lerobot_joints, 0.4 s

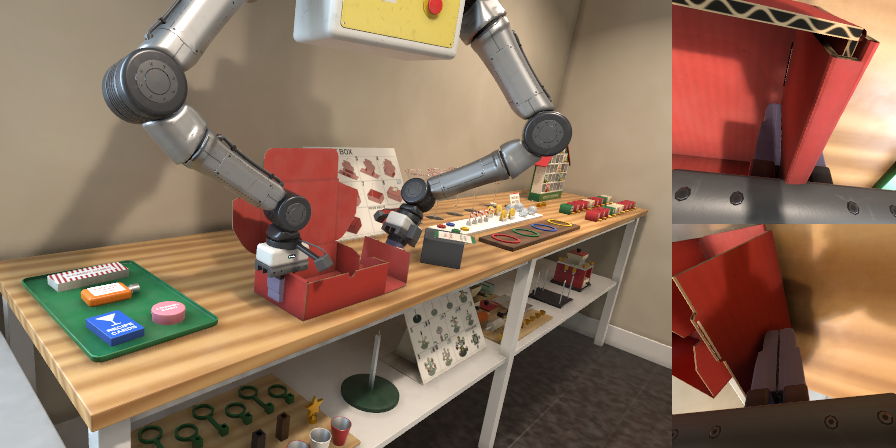R joints -37 29 -34 105 34 -51 7, 25 -133 911, -14 47 -87, 25 -83 -49, 0. L joints -27 40 -71 102 -17 -58 101, -74 197 889, 0 1 -100, -29 96 1, 9. Torso joints 759. Base. Camera -892 542 1281, 84 -47 -26, -46 -88 11
{"right_j1.pos": -36.9, "right_j2.pos": 28.8, "right_j3.pos": -33.8, "right_j4.pos": 105.2, "right_j5.pos": 33.6, "right_j6.pos": -50.9, "right_j7.pos": 6.9, "right_grip.pos": 0, "left_j1.pos": -27.4, "left_j2.pos": 40.3, "left_j3.pos": -70.6, "left_j4.pos": 102.0, "left_j5.pos": -16.8, "left_j6.pos": -57.8, "left_j7.pos": 101.1, "left_grip.pos": 10, "t1.pos": 759.2, "forward.pos": 0.0, "left.pos": 0.0, "turn_left.pos": 0.0}

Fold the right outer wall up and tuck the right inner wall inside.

{"right_j1.pos": -38.6, "right_j2.pos": 27.0, "right_j3.pos": -34.5, "right_j4.pos": 108.8, "right_j5.pos": 29.6, "right_j6.pos": -53.1, "right_j7.pos": 9.4, "right_grip.pos": 43, "left_j1.pos": -27.1, "left_j2.pos": 39.7, "left_j3.pos": -70.6, "left_j4.pos": 100.7, "left_j5.pos": -16.7, "left_j6.pos": -57.1, "left_j7.pos": 101.1, "left_grip.pos": 0, "t1.pos": 758.2, "forward.pos": 0.0, "left.pos": 0.1, "turn_left.pos": 0.0}
